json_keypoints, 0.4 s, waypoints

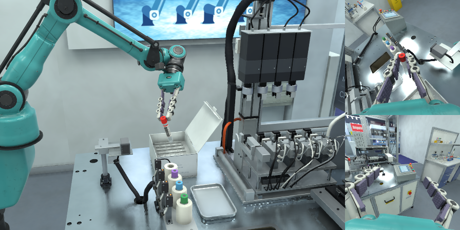R 454 -35 404, 50 86 -7, 85 -50 -17, 116. L 180 688 288, 75 -31 -59, -49 -86 -17, 18. Camera 1206 514 708, -91 18 -38, 19 98 0
{"right": {"points": [393.6, -138.3, 412.3, 396.0, -0.4, 415.2, 511.1, -69.0, 392.2]}, "left": {"points": [90.7, 724.8, 358.9, 171.2, 671.7, 285.0, 189.7, 704.2, 291.5]}}

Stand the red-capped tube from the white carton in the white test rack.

{"right": {"points": [393.6, -138.4, 412.1, 396.0, -0.5, 415.1, 511.2, -69.1, 392.2]}, "left": {"points": [171.0, 720.0, 317.6, 276.0, 675.2, 277.7, 284.0, 703.9, 277.8]}}
